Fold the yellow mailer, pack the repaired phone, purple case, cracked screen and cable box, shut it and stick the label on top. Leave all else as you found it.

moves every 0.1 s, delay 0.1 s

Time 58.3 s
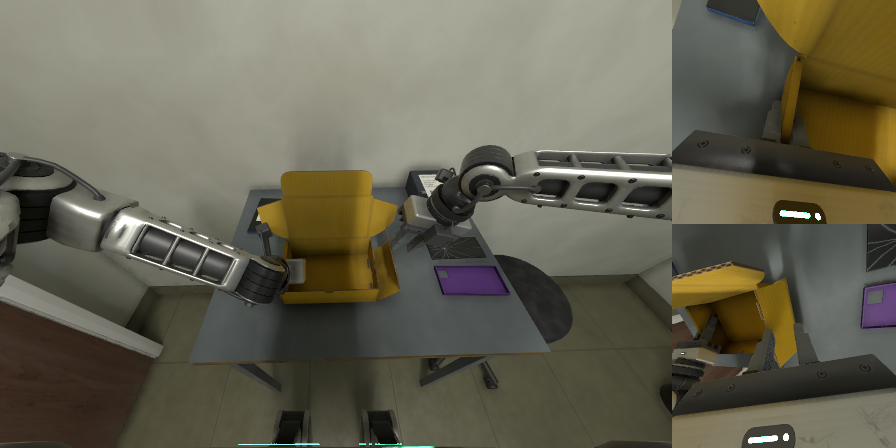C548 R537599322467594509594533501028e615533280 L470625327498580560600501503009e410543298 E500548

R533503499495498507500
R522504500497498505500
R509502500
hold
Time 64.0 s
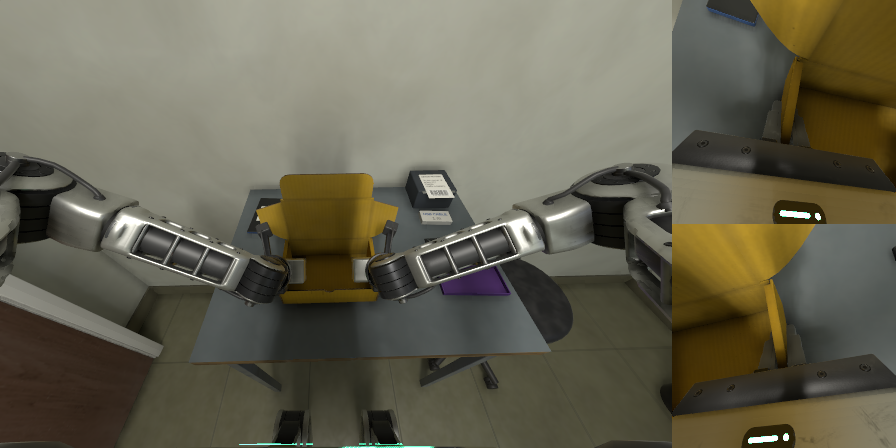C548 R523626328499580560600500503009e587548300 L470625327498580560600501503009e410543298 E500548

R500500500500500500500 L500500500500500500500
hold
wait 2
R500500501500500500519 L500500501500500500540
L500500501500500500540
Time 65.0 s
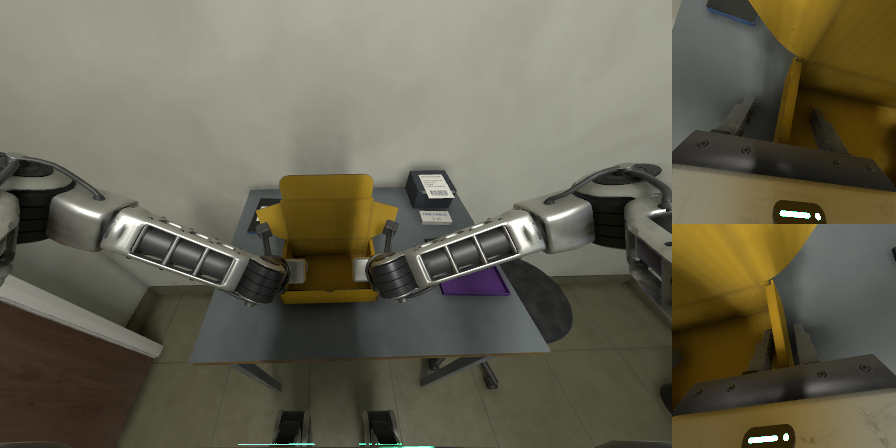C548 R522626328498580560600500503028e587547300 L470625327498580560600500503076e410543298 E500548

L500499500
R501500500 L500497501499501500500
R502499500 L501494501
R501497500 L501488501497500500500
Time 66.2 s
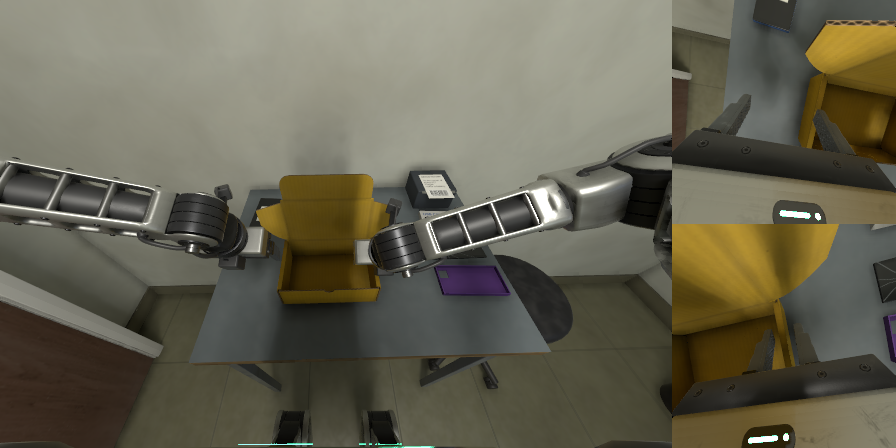C548 R523615328499585552600499503028e590539300 L456606321499593537600501500088e392525285 E500548

R508478493486500500500 L448499515495501501500e472505462
R512483489482500499500 L454500530
R515487487480500499500 L465501542498500500500
R517489487479500499500 L480504550497500500500
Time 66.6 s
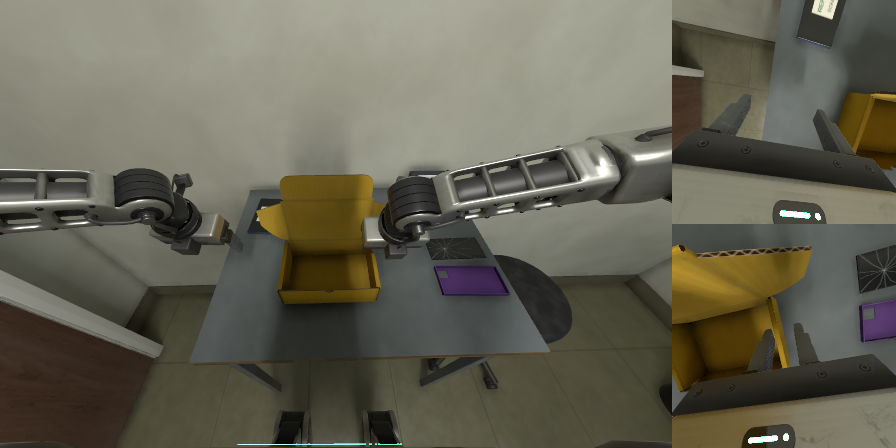C548 R527605324500595530600499503028e594530298 L432606329500596529600501498088e381526270 E500548

R518486487480500500500 L496507553495501501500
R520483488483500500500 L512509552493501501500
R522480491487500500500 L523509550492501501500
R524478496493500500500 L528510547492502501500
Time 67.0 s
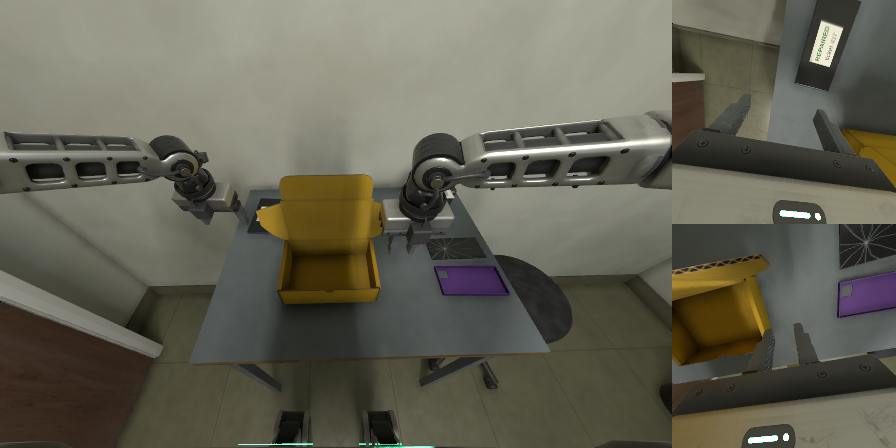C548 R535598319500600503600500504028e600526294 L432609351500598520600501498088e390526283 E500548

R524478500 L528511543493502500500
R521481501 L524511536494501500500
R517483502500500499500 L520511531494501501500
R515484502 L515517523496501501500
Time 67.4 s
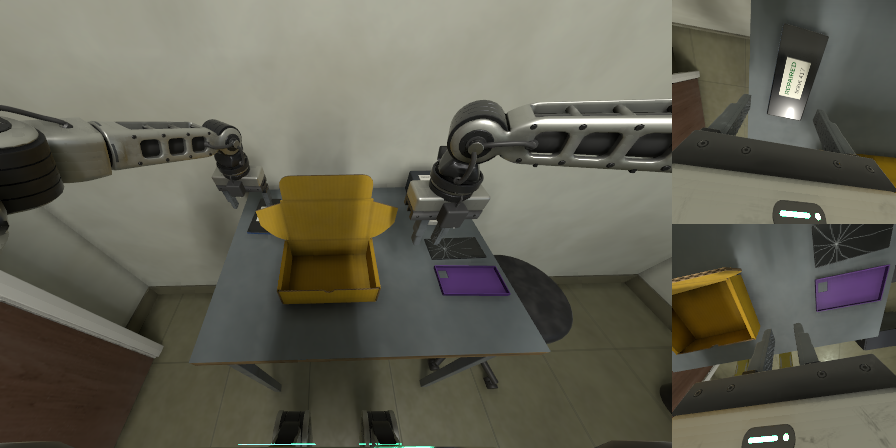C548 R545589319500600499600500503028e608523287 L442613369500600509600500496088e412534300 E500548

R515486502 L509527512
R511489501 L503526504
L500513501
R501499500 L500503501
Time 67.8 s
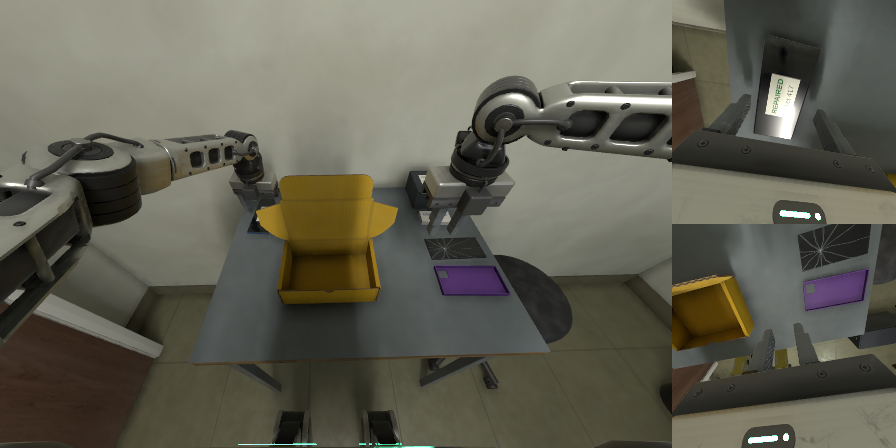C548 R550583320500600499600500503028e611521283 L446622374500600506600501495088e427543305 E500548

hold
hold
hold
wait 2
L499499500
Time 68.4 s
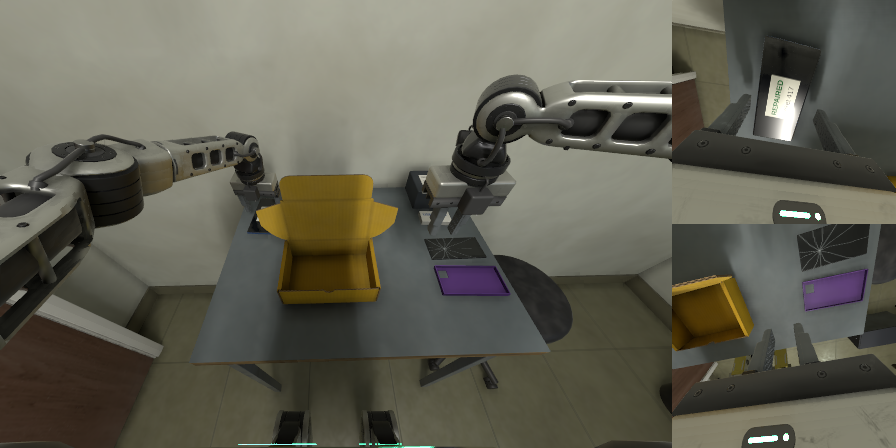C548 R551583320500600499600500503028e612521282 L446623374499600507600501495088e428544305 E500548

hold
hold
hold
L498508503500499500500
L496515506
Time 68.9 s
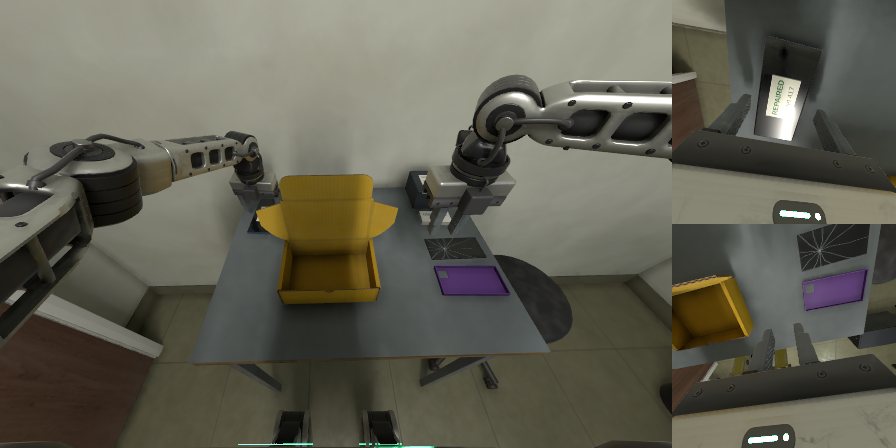C548 R551583320500600499600500503028e612521283 L445622374499600507600501495088e427543305 E500548

L497518504
L499516502
L500509500
L500503500
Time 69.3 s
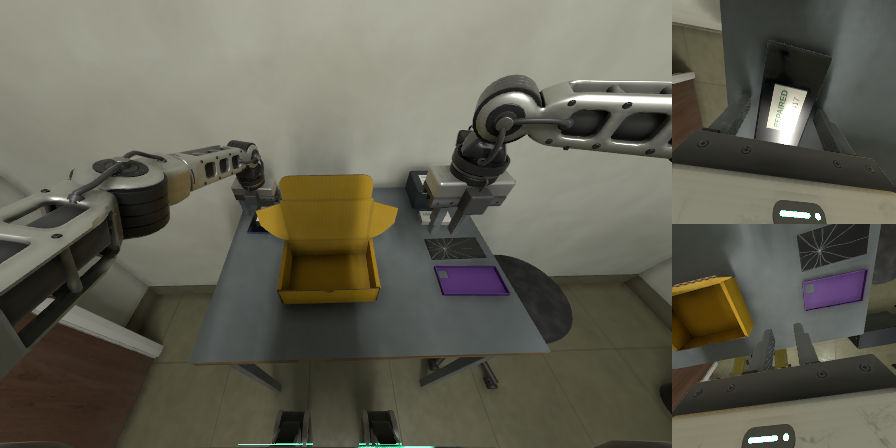C548 R551583320500600499600500503028e612521283 L444629375499600507600501496088e435550305 E500548

hold
hold
L500502500500500500481
hold
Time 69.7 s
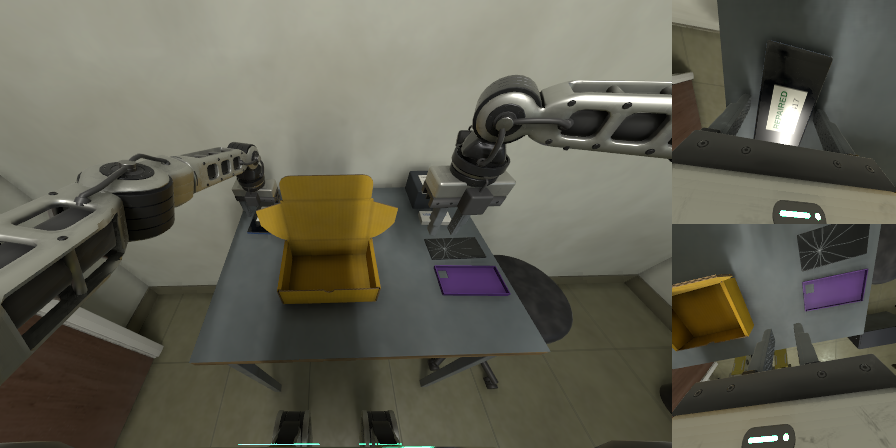C548 R551583320500600499600500503028e612521283 L444629376500600507600500496088e435550305 E500548

hold
hold
L500499500
L500485500
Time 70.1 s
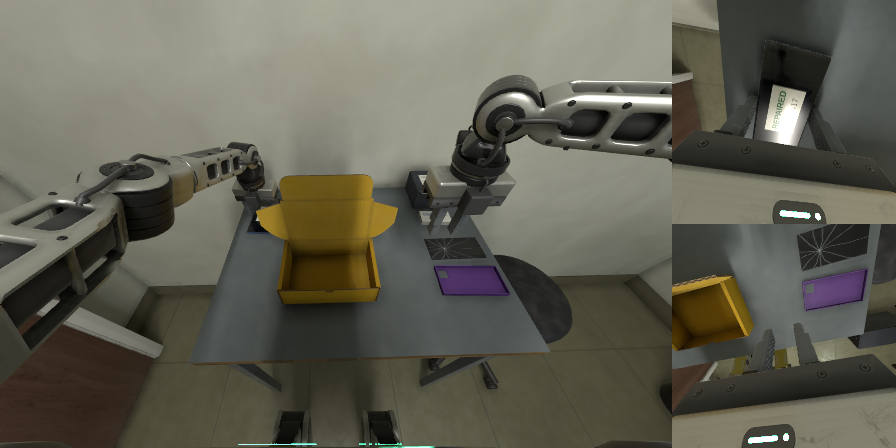C548 R551583320500600499600500503028e612521283 L444629376500600507600500496072e435550305 E500548

L499469499500499501500
L495462494500494500500
L493467487500489500500
L490478483500481500500e469474493
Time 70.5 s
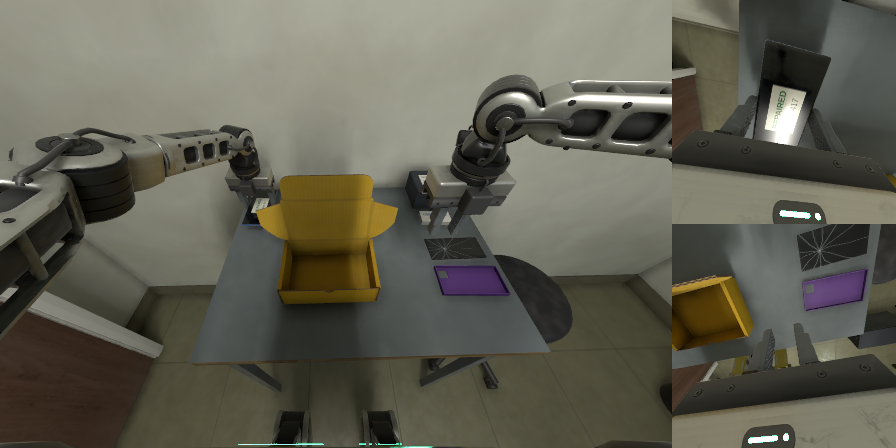C548 R551583320500600499600500503028e612521283 L443617374499600507600501502072e426542304 E500548

L489488480499473500500e475480492
L488494477499470500500e476485491
L487495476500469500500e475486487
R500500500 L486494475500469499500e475488487
